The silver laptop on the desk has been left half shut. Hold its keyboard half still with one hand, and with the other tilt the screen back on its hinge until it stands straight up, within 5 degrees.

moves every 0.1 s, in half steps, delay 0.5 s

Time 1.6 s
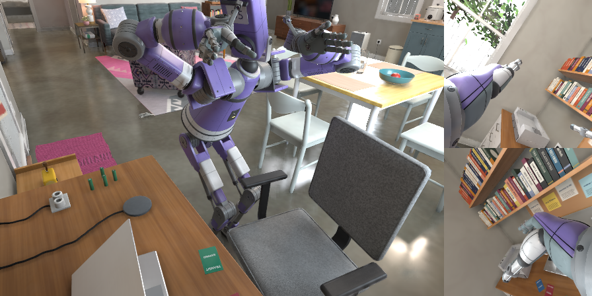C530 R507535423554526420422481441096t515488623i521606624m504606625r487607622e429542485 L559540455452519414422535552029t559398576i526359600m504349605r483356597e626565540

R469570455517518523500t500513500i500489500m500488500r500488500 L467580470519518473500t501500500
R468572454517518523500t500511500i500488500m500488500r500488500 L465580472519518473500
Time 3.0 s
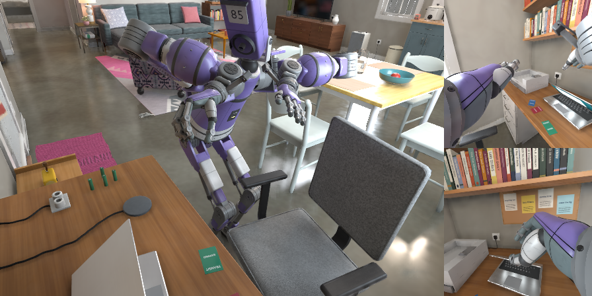C530 R487579396502566425417460462033t515522624i521569625m504570625r488572622e440539469 L537590440454575452471538588030t555396575i527357597m504347602r483355597e617568525

R469564461515518524500 L445596479502520475500e451598452
R470560462517518523500 L448594479502520477500e460628463
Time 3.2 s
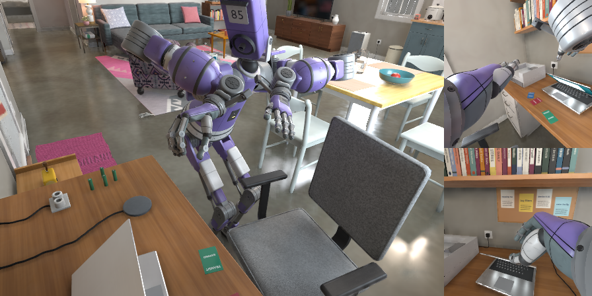C530 R483587391492571430418455465032t515523624i521569625m504571625r488572622e444540464 L532600437460582458481537591030t555396575i527357597m504347602r483355597e612568519

R473558465517518523500 L449598480499520480500e453628472
R474554467517516523500 L446596480494524481500e449612483
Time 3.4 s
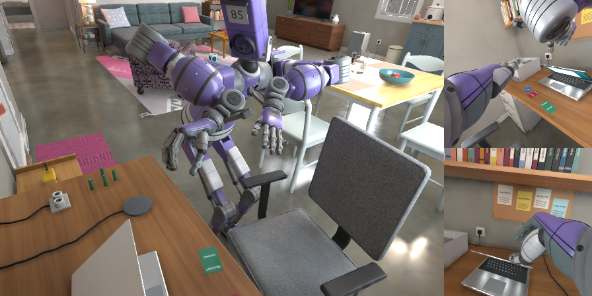C530 R479595387481574435420450467034t515522625i521571625m504571625r488572622e449541459 L527611435467587464491535593030t555396575i527357597m504347602r483355597e606570514

R474550472515516521500 L446596483494526484500e452610496
R475546474515518521500 L449598486494528487500e450608506
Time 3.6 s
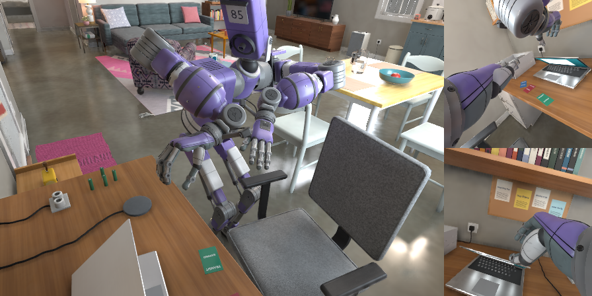C530 R475602383471575441422446470034t515523624i521571625m504571625r488572622e454543453 L522621432474591468501533594030t555396575i527357597m504347602r483355597e600573508

R478538477515518521500 L454592486494530492500e455594512
R479534481515516521500 L458586488493532495500e461578515
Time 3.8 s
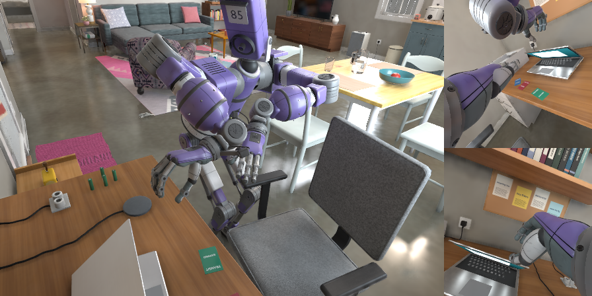C530 R471608379460576448425441471034t515522624i521571625m504571625r488572622e459546448 L516631430479593471511531594030t555396575i527357597m504347602r483355597e595587504

R481526487511512517500 L468572490495528497500e466558513
R487518490509510513500 L476554494497524500500e472540511
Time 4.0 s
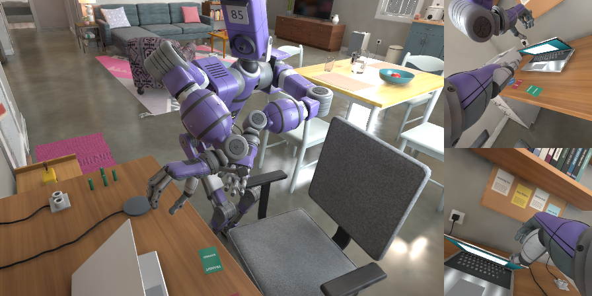C530 R468614376451575455428436472034t515522624i521571625m504571625r488572622e465550444 L511641428484594471521532593030t555396575i527357597m504347602r483355597e590598502

R492512494508508509500 L487536498498516501500e484524509
R495506497505504506500 L493520498498510501500e490514506
